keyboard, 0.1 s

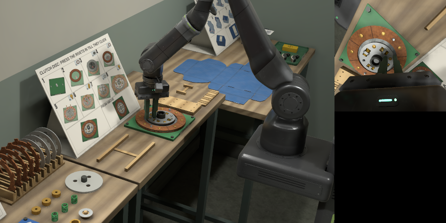R 5 900 1747, 0 100 0, -94 0 -34, 15. Base. Camera 939, 3 45 89, 100 -7 0

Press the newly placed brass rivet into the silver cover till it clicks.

> r2
